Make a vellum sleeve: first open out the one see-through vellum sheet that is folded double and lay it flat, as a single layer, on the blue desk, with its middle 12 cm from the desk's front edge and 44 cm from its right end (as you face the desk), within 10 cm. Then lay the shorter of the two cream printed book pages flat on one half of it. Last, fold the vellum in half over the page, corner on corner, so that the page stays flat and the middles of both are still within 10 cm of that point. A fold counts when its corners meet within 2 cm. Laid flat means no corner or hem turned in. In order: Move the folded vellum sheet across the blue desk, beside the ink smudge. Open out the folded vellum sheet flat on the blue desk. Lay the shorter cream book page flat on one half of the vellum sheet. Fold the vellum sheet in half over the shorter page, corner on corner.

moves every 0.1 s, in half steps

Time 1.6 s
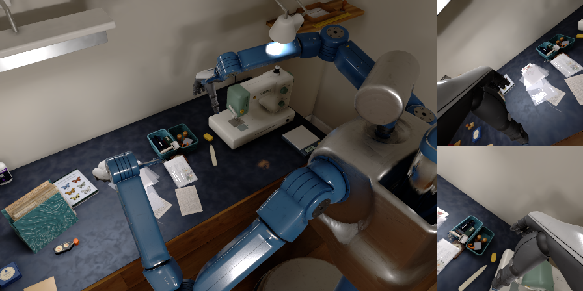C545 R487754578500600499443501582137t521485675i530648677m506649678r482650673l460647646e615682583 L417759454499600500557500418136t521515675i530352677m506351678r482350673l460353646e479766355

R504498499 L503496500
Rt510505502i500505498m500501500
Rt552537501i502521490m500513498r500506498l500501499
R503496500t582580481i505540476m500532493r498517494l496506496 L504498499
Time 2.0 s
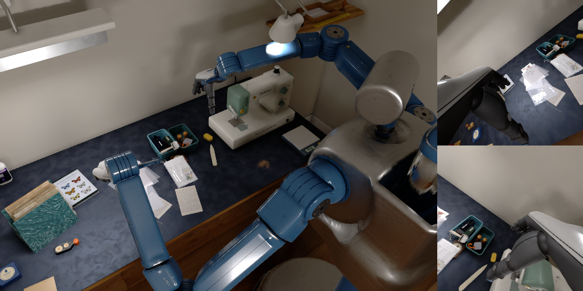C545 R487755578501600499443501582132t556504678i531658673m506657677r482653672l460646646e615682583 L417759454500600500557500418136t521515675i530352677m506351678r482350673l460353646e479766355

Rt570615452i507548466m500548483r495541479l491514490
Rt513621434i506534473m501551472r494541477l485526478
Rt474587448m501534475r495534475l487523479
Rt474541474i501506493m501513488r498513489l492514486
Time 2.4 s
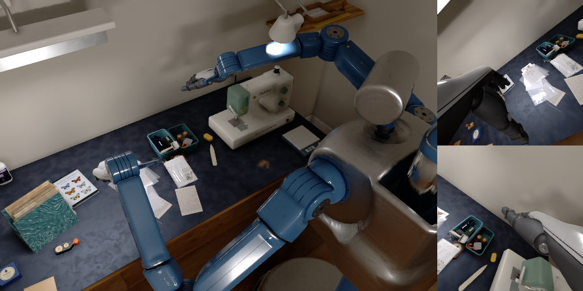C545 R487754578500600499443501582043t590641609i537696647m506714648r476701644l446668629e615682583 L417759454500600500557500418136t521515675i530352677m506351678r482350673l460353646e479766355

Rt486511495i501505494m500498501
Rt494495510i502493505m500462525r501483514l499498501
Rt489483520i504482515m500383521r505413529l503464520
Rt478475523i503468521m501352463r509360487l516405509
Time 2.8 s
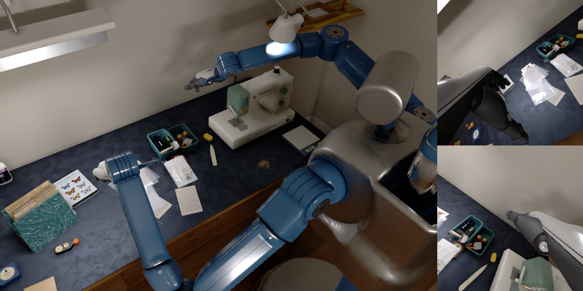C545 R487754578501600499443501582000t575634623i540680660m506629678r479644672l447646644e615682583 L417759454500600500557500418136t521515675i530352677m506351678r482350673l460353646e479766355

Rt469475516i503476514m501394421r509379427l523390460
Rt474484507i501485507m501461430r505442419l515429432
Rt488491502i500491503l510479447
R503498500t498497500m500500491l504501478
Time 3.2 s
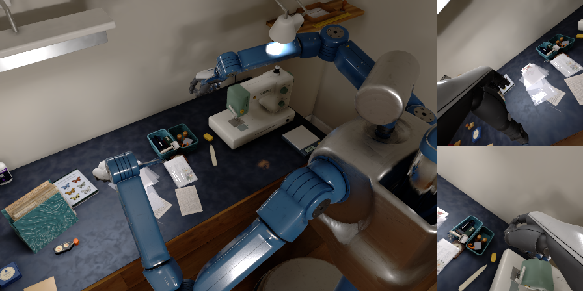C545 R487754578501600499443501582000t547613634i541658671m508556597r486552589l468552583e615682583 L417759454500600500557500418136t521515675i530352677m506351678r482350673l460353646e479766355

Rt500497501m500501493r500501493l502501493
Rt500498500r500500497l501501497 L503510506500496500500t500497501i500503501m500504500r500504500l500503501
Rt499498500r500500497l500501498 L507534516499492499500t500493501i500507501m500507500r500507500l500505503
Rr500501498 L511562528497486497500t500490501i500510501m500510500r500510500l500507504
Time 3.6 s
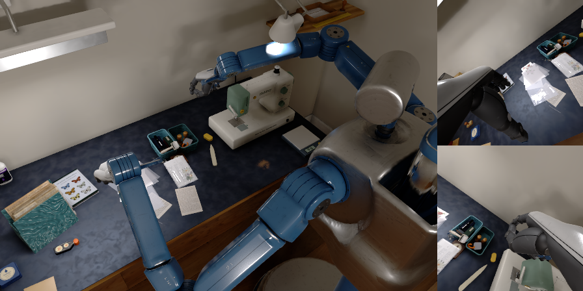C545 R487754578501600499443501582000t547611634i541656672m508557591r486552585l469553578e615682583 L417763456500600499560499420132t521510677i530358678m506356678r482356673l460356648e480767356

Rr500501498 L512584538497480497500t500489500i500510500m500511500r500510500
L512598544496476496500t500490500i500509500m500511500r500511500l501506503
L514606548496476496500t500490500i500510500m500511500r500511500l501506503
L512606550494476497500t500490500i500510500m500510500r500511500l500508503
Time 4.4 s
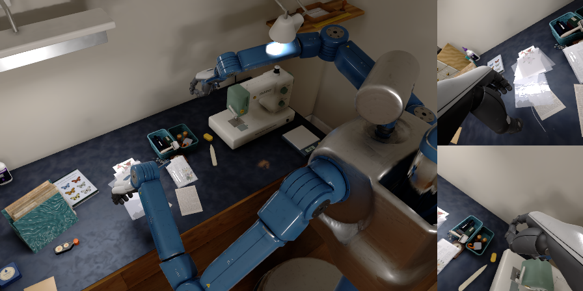C545 R487754578501600499443501582000t547611634i541656672m508557591r486553584l469554577e615682583 L421804474509599494582489444083t522482677i530379678m506377678r482378673l461375655e487781367

L508582523500488500500t500499500i500504500m500505500r500503500
L506572511t500505500
L506562503
L503542500500500503500
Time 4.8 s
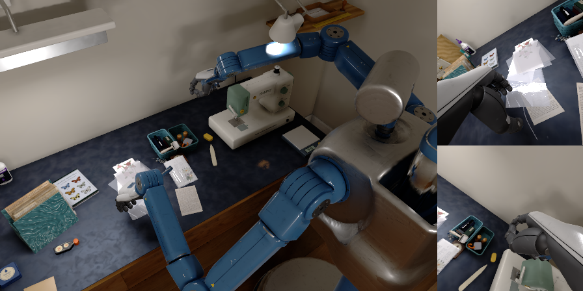C545 R487754578501600499443501582000t547611634i541656672m508557591r486553584l469554577e615682583 L422819477509599494584489447084t521486677i530380678m506381678r482380673l461377656e492787369

hold
L503502500
hold
hold
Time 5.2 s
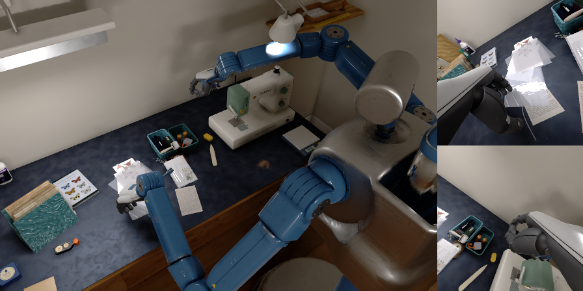C545 R487754578501600499443501582000t547611634i541656672m508557591r486553584l469554577e615682583 L422820477509599494584490447084t522486677i530380678m506381678r482380673l461377656e493788369

hold
hold
L503494497
L503492497
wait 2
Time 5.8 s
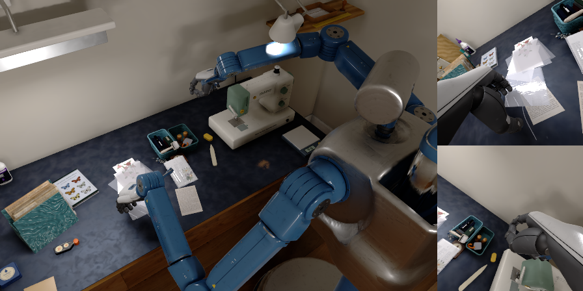C545 R487754578501600499443501582000t547611634i541656672m508557591r486553584l469554577e615682583 L422820477509599494584490447084t521486677i530380678m506381678r482380673l461377656e493788369

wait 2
R503500497499500501500
R500502492497500503500
R496508482493500504500
R492514472487502507500e489512497
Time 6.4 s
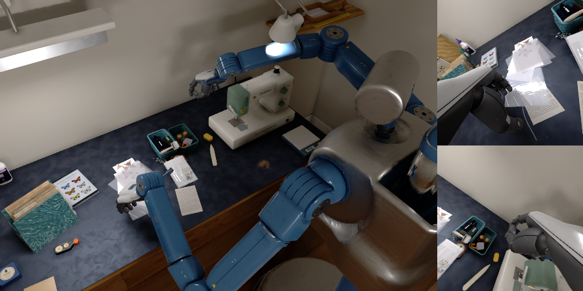C545 R486756575499600496443503582000t546611634i541656672m508557591r486553584l469554577e615683583 L422820477509599494584490447084t521486677i530380678m506381678r482380673l461377656e493788369

R489522460480502508500e489512497
R485524450476502510500e493516498
R482528439472504511500e490524498
R480530430467506512500e490528498
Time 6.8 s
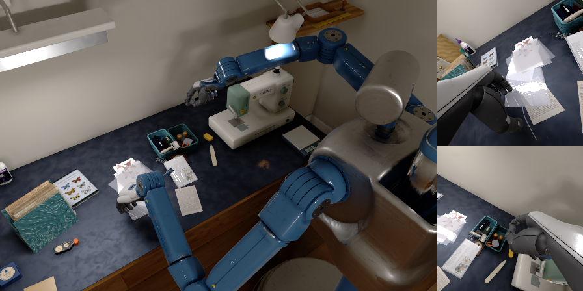C545 R482761564492597479445513582000t546611634i541656672m508557591r486553584l469554577e614685583 L422820477509599494584490447084t522486677i530380678m506381678r482380673l461377656e493788369

R477528422462508515500e490528498
R476528412457510516500e490532498
R476524404452512516500e492540500
R474520396446514516500e490540498
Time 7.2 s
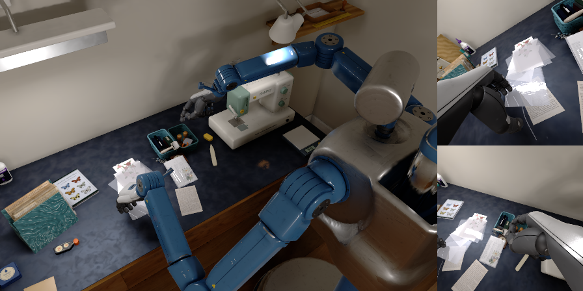C545 R476766545480585452449532580000t546611634i541656672m508557591r486553584l469554577e613690583 L422820477509599494584490447084t521486677i530380678m506381678r482380673l461377656e493788369

R475514394440516516500e494544500
R473506392436520515500e493548498
R473496392431522512500e493550498
R473488395426526510500e494550497
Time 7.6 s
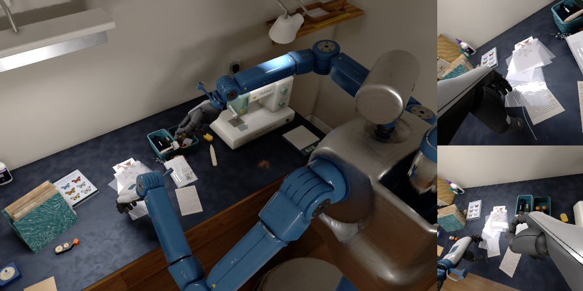C545 R469766521464555424455561565000t546611634i541656672m508557591r486553584l469554577e612698583 L422820477509599494584490447084t521486677i530380678m506381678r482380673l461377656e493787369

R472480402422530509500e493552496
R473470412419532506500e496554496
R473468423417534503500e493560493
R473464437414536500500e496560493
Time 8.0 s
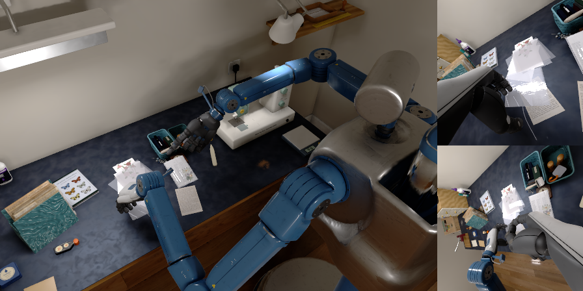C545 R462759506447515417463585538000t546611634i541656672m508557591r486553584l469554577e611707582 L422820477509599494584490447084t522486677i530380678m506381678r482380673l461377656e493788369

R472464454411538497500e493562490
R472464471408540495500e494568489
R473468487405542492500e496570487
R477478503405542489500
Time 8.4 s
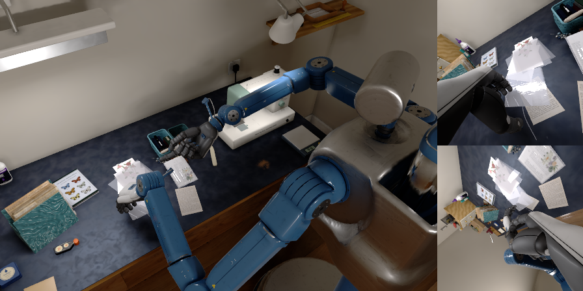C545 R453750501423467446472594482000t546611634i541656672m508557591r486553584l469554577e610716580 L422820477509599494584490447084t522486677i530380678m506381678r482380673l461377656e493788369

R479490518405544486500
R483502531404544485500
R484516538403544483500
R488530542401544482500e500578477
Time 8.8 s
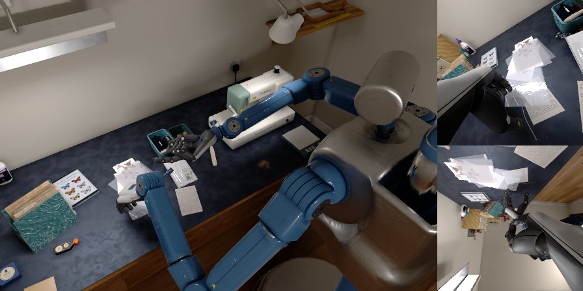C545 R448751510409458499469569435000t546611634i541656672m508557591r486553584l469554577e610728578 L422820477509599494584490447084t521486677i530380678m506381678r482380673l461377656e493788369

R490538541397546480500e490568473
R493544530394544477500e486564469
R494552517394540477500e481560466
R497552506396538479500e478552463
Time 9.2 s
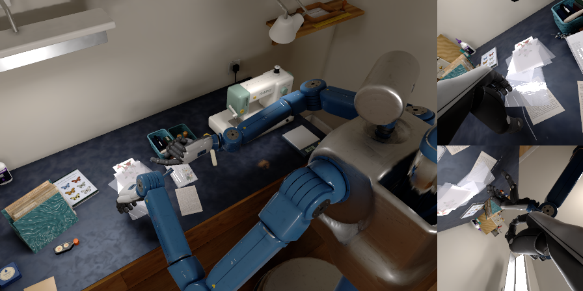C545 R446761518411485542455525414000t546611634i541656672m508557591r486553584l469554577e608739573 L422820477509599494584490447084t522486677i530380678m506381678r482380673l461377656e493788369

R502558493400538477500e475546463
R506560483406536478500e476546462
R513564476410536479500e478542463
R517564469415536479500e478538463
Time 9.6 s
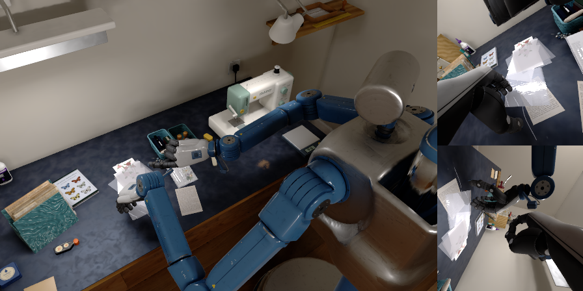C545 R448778516428539557432475432000t546611634i541656672m508557591r486553584l469554577e604747566 L422820477509599494584490447084t521486677i530380678m506381678r482380673l461377656e493788369

R522562462421536479500e478534463
R525560456427534479500e479532464
R527556454432532479500e482530467
R529552452438532479500e482526470
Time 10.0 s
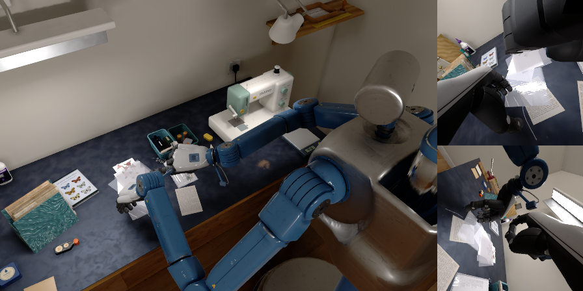C545 R453793507449575542415460467000t546611634i541656672m508557591r486553584l469554577e601754560 L422820477509599494584490447084t522486677i530380678m506381678r482380673l461377656e493787369

R530544451444530479500e482522470
R530538454449528480500e483518471
R530534454456524481500e486518474
R529528458463522483500e486516477
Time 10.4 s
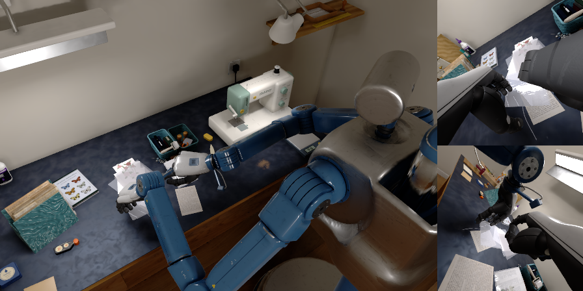C545 R459801498464590524407465494000t546611634i541656672m508557591r486553584l469554577e599759555 L422820477509599494584490447084t522486677i530380678m506381678r482380673l461377656e493788369

R526524461468520484500e488512479
R522518465472516485500e488508481
R519514471479514487500e489506483
R517510478485510490500e490506487
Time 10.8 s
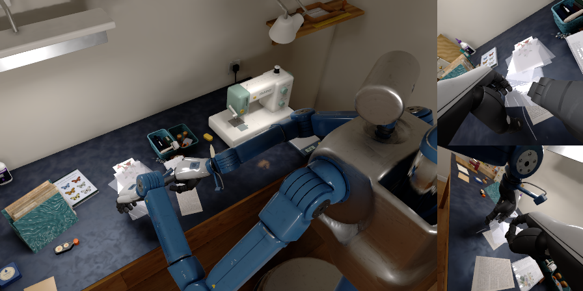C545 R465806489477597507404476513000t546611634i541656672m508557591r486553584l469554577e597761552 L422820477509599494584490447084t522486677i530380678m506381678r482380673l461377656e493788369

R513504485489508494500e493504490
R510502490493504496500
hold
hold
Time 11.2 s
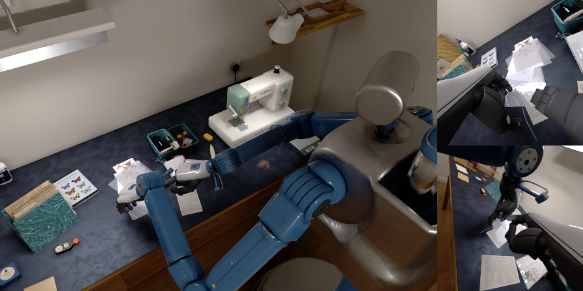C545 R466807487480598504404479517000t546611634i541656672m508557591r486553584l469554577e597762551 L422820477509599494584490447084t521486677i530380678m506381678r482380673l461377656e493788369

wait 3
R504496499
hold
hold
R503496500
hold
hold
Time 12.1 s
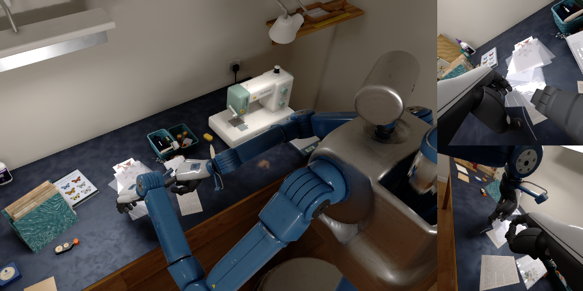C545 R466807487480598504404479516000t546611634i541656672m508557591r486553584l469554577e597762551 L422820477509599494584490447084t522486677i530380678m506381678r482380673l461377656e493788369

R504520501500502500500
R504542501
R504558499
R501556499e507522487
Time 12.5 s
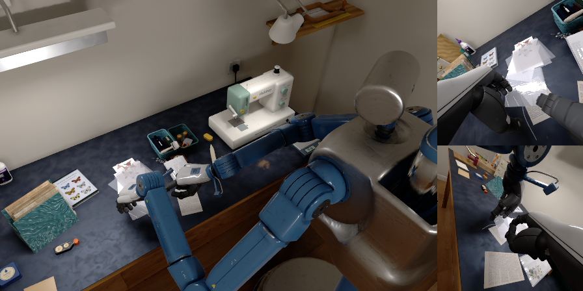C545 R466815487480598504404480517000t546611634i541656672m508557591r486553584l469554577e598765549 L422820477509599494584490447084t522486677i530380678m506381678r482380673l461377656e493788369

R503558500e507520487
R503554500e507520487
R503550500e509522486
R504544499e506520486
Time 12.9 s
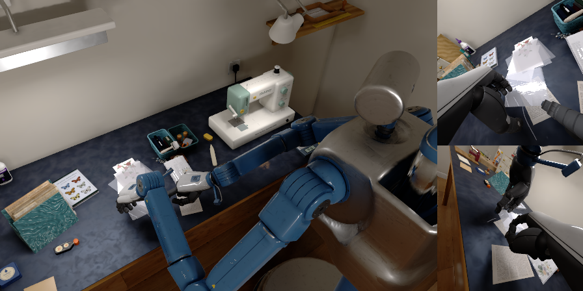C545 R466827487480598504404480517000t546611634i541656672m508557591r486553584l469554577e600769547 L422820477509599494584490447084t521486677i530380678m506381678r482380673l461377656e493788369

R503526500
hold
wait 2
R503498500
R504502499 L503502500
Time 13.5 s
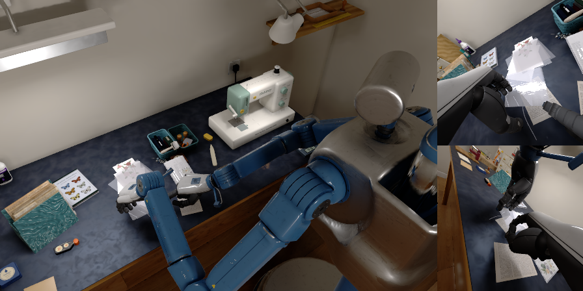C545 R466829487480598504404479517000t546611634i541656672m508557591r486553584l469554577e601771546 L422820477509599494584490447084t521486677i530380678m506381678r482380673l461377656e493788369

R503508497 L503510500
R503514494 L503518500
R502516493 L501520501
R503512494 L501514501
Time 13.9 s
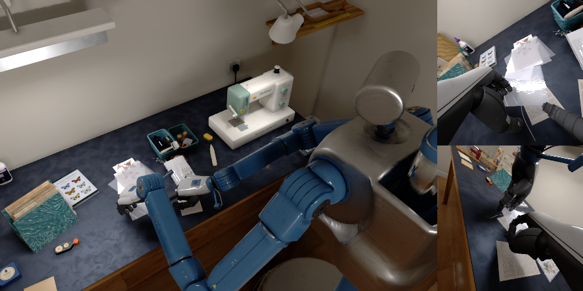C545 R467832486480598504404479517000t546611634i541656672m508557591r486553584l469554577e601772544 L422823477509599494584489447084t521486677i530380678m506381678r482380673l461377656e494788369

L503506500
hold
hold
hold
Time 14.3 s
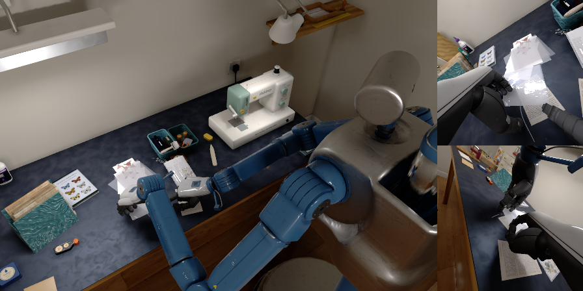C545 R467833486480598504404479517000t546611634i541656672m508557591r486553584l469554577e601773544 L422824477508599494584490447084t521486677i530381678m506381678r482380673l461377656e495789369

hold
L503498500
Li500501499
hold
L503498500
hold
Li500499501
R501498499 L503498500
R501500499 L503500500
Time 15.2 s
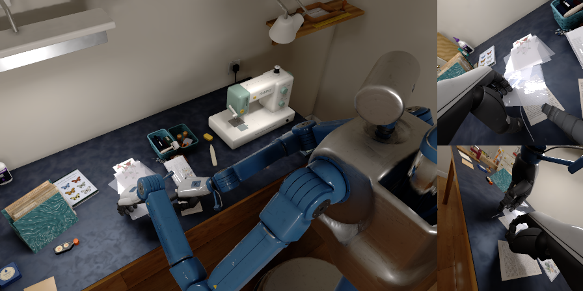C545 R466833486480598504404479517000t546611634i541656672m508557591r486553584l469554577e601773544 L422824477508599494584490447084t522486677i530381678m506381678r482380673l461377656e495789369

R501502499 L503502500
R503504500 L501504499
R503504500
R503504500 L501502499
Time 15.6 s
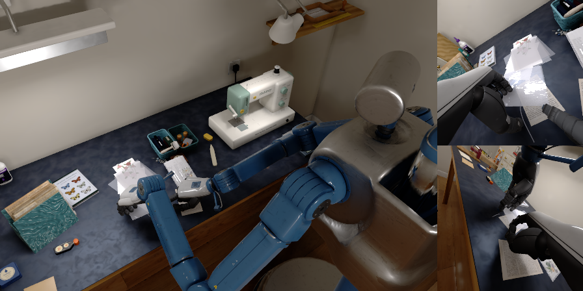C545 R467834486480598504404479517000t546611634i541656672m508557591r486553584l469554577e601773544 L422824477508600495584491447083t522486677i530382678m506381678r482380673l461377656e495789369

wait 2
R503500500
Ri500500501 Li500498499
hold
Ri500499501
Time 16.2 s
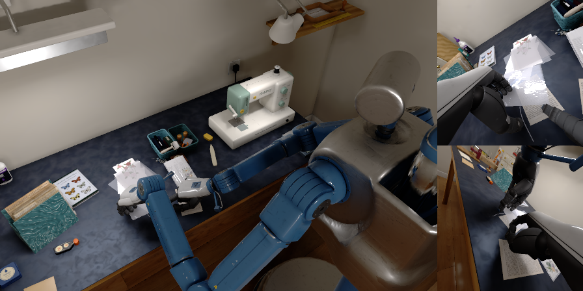C545 R467834486479598504404479517000t546611634i541657672m508557591r486553584l469554577e602774543 L421824477508600495584490447084t522486677i530381677m506381678r482380673l461377656e495789369

hold
R501502499i500498500 L503502500
Li501499501
R503502500 Lm500499501
